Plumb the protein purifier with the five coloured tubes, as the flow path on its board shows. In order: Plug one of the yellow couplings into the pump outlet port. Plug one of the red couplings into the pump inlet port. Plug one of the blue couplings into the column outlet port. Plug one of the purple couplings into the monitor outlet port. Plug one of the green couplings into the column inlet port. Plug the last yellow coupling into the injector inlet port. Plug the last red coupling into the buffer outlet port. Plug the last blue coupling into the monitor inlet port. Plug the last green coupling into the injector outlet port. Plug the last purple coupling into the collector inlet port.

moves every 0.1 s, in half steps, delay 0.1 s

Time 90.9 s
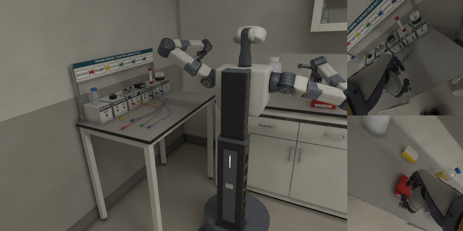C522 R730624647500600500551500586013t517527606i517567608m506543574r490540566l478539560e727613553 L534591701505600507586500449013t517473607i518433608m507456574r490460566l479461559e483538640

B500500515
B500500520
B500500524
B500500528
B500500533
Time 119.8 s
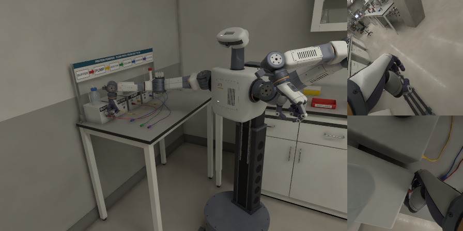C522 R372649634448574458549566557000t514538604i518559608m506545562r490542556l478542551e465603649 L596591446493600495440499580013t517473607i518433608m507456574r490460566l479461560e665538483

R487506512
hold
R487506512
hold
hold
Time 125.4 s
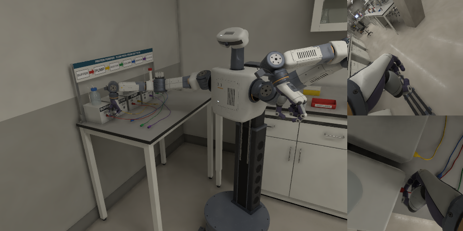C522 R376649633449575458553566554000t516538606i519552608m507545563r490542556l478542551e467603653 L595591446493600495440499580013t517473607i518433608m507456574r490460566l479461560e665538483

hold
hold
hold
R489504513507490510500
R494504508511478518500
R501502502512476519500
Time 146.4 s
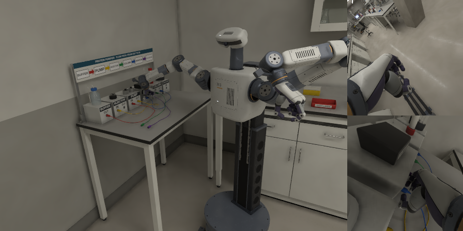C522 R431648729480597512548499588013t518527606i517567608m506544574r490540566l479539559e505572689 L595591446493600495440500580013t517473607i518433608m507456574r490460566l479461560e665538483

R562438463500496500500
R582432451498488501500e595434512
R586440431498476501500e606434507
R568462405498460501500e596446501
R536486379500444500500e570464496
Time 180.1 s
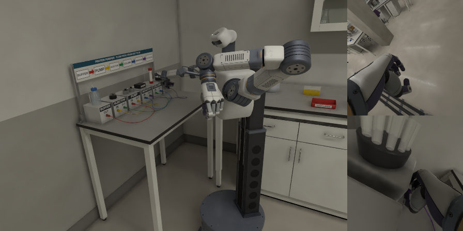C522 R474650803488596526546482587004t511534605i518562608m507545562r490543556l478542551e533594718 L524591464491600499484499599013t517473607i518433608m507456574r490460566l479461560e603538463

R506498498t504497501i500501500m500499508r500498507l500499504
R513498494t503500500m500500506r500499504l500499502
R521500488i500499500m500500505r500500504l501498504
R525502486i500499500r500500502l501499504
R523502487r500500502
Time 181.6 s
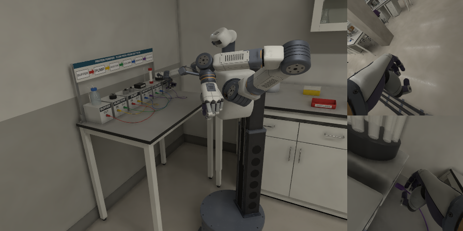C522 R479650800488596526546482587002t517534606i518559608m507543574r490540566l478539560e540588720 L524591464491600499485499599013t517473607i518433608m507456574r490460566l479461560e603538463

R501500502t500497500i500495500
R501500502t500496500i500495500
R499500502t500499500i500499499
Rt501504499i501497498m500500499r500500499l500500499
Rt501509497i501494496m500500497r500500497l501500497
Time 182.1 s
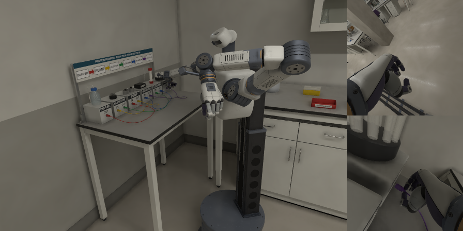C522 R479650801488596526546482587001t517533606i519554608m507543574r490540566l478539560e540588720 L524591464491600499485499599013t517473607i518433608m507456574r490460566l479461560e603538463

Rt502512494i502491494
Rt501508497i501494497m500500497r500500497l501501497
Rt501506498i501495498m500500497r500500497l501501497
Rt501504499i501496499m500500497
R498500499t501508496i502493496m500500497r500500497l500500498
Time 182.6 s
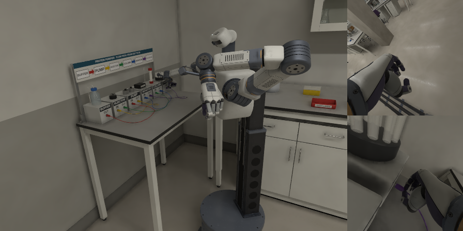C522 R479650801488596526546482587000t518536606i519552607m507543569r490540561l479540555e540588720 L524591464491600499485499599013t517473607i518433608m507456574r490460566l479461560e603538463

R497498497t501509496i501492496m500500497r500500497l500500498
R489498499501506502500t501508496m500500497l500500498
R481498499501512502500t500508496r500501499l500501499
R477502500501518502500t501509496i502491495m500501498l500501499
R474502503501520504500t502510495i502490494r499502499
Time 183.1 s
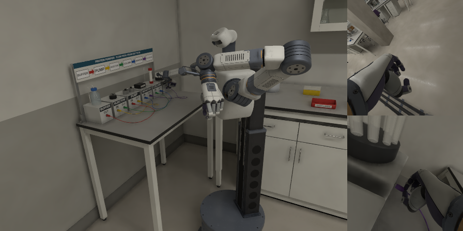C522 R479649800489596527551482584000t517537606i519553608m507543565r491540558l479540552e538590720 L524591463491600499485499599013t517473607i518433608m507456574r490460566l479461560e603538463

R474506503501516504500i502489493
Rt503511494
Rt503512493i503488492m500500501r500501500
Ri502487491l500500501
Rt503513493i503486491r500500501
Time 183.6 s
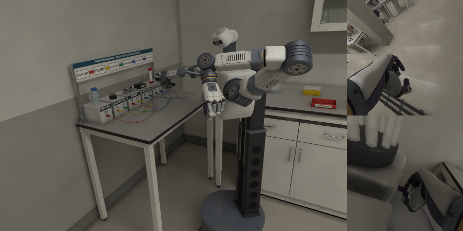C522 R478649800491595528559482579000t516538606i519553608m507544564r490542557l479541552e533595718 L525591463491600499485499599013t517473607i518433608m507456574r490460566l479461560e603538463

R478504504500500500500t503513492
R480502504501502502500t503514492i503485490
R480502504501504502500t504515491i504484489
R478502504501504502500
R474504505501506502500t504516490i504483488r500501499l500500499
R472504504
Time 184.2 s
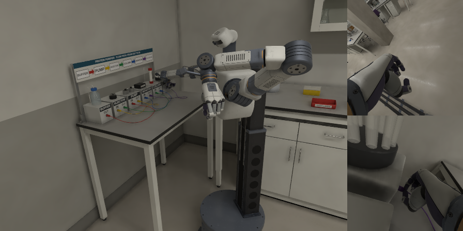C522 R478649800491595529562482577000t516538607i519553609m507544565r490542558l478541553e532596718 L525591463491600499485499599013t517473607i518433608m507456574r490460566l479461560e603538463

R473506500t504517489i504482487m500500499
R475508501
R476510503t505518488i505480486r500500499
hold
R476508503t505519487i505480485m500501499l500501499
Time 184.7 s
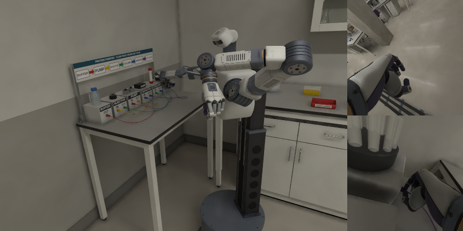C522 R477649800492595530564482575000t516539607i519554609m507544564r490543557l478541552e530597717 L525591463491600499485499599013t517473607i518433608m507456574r490460566l479461560e603538463

hold
hold
hold
R485506506498482499500
R494502508497468497500
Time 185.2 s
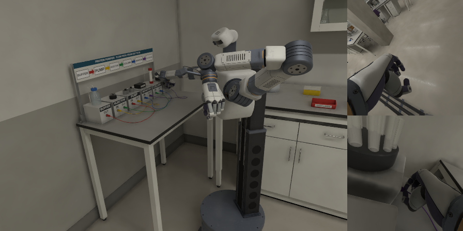C522 R477649800492595530564482575000t516539607i519554609m507545563r490543557l478542551e530597717 L525591463491600499485499599013t517473607i518433608m507456574r490460566l479461560e603538463

R502502508497464497500
R507502502497472497500
R505500496
R503500497498494499500
hold
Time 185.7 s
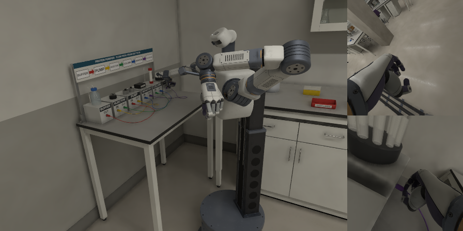C522 R478649801488596526546482587000t517539607i519553609m507545563r490543557l478542551e539588720 L524591464491600499484500599013t517473607i518433608m507456574r490460566l479461560e603538463

hold
hold
R502498499
hold
hold
hold
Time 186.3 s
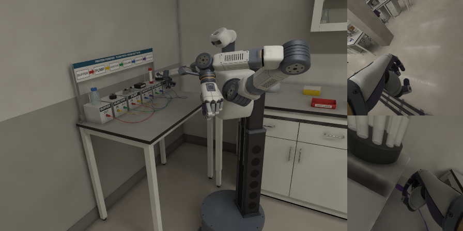C522 R478649801488596525546483587000t518539607i519553609m507545563r490543557l478542551e539588720 L524591464491600499485500599013t517473607i518433608m507456574r490460566l479461560e603538463

Rt503518488i505482486
R506500498t501509493i502491492m500500502r500499502l501498502
Rt500496499i499506497m499498507r500498507l501497504
Rt499489501i498513499m499499508r500499505l501498507
Rt499487502i497514499r500499503
Ri498509501m500500505r500500502
Rt500497499r500500502l500500502
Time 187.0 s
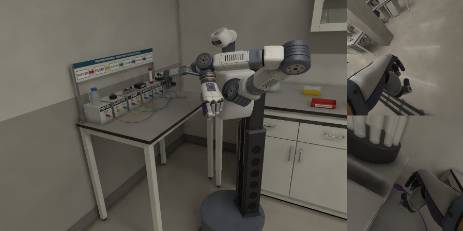C522 R479649801488596525546483587012t517528608i517566607m506544571r490541562l479539558e540588720 L524591464491600499485499599013t517473607i518433608m507456574r490460566l479461560e603538463

Ri500499501r500500502
Ri500499500r500500502
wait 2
Rr500500501
R504496499
R510488493
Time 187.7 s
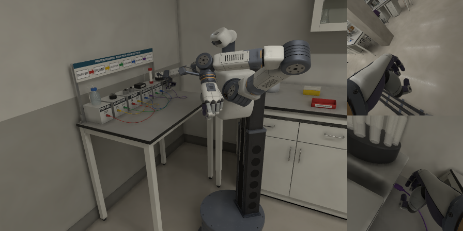C522 R479649801488596525546483587013t517527606i517567608m506543574r490541566l478539559e540588720 L524591464491600499485499599013t517473607i518433608m507456574r490460566l479461560e603538463

R520476484
R534458474
R550444465
R570434455
R586434446
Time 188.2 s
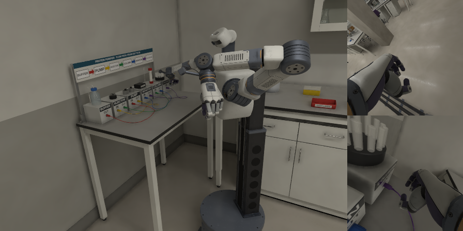C522 R486641795488596526546482587013t517527606i517567608m506543574r490541566l478539559e548577721 L524591464491600499485500599013t517473607i518433608m507456574r490460566l479461560e603538463

R597438441e594400471
R599440440e595410462
R596436443e594422456
R587432450
R575434456
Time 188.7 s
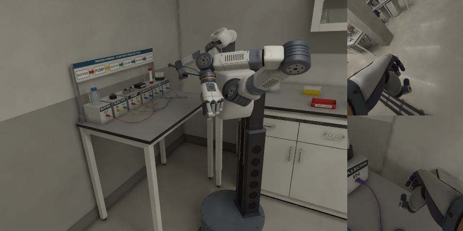C522 R509625782488596526546482587013t517527606i517567608m506543574r490541566l478539559e569553713 L524591464491600499485500599013t517473607i518433608m507456574r490460566l479461560e603538463

R558446464
R540462474
R523478485
R509492495
hold
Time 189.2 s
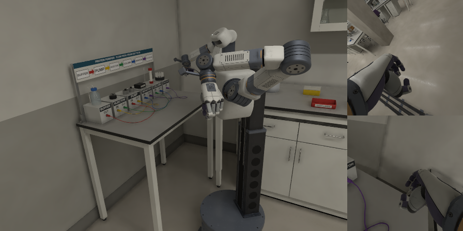C522 R520615774488596526546482587013t517527606i517567608m506543574r490541566l478539559e583543704 L524591464491600499485499599013t517473607i518433608m507456574r490460566l479461560e603538463

hold
hold
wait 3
R498500501
hold
hold
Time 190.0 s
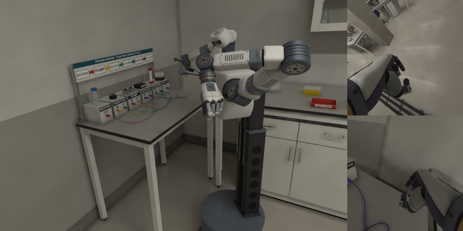C522 R520615775488596525546483587013t517527606i517567608m506543574r490541566l478539559e583543704 L524591464491600499485499599013t517473607i518433608m507456574r490460566l479461560e603538463

hold
hold
hold
hold
hold
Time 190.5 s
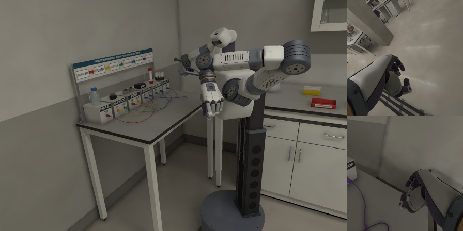C522 R520615775488596525546483587013t517527606i517567608m506543574r490541566l478539559e583543704 L524591464491600499485499599013t517473607i518433608m507456574r490460566l479461560e603538463

hold
hold
hold
hold
hold
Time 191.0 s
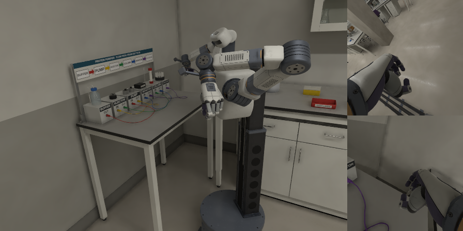C522 R520615775488596525546483587013t517527606i517567608m506543574r490541566l478539559e583543704 L524591464491600499485499599013t517473607i518433608m507456574r490460566l479461560e603538463

done
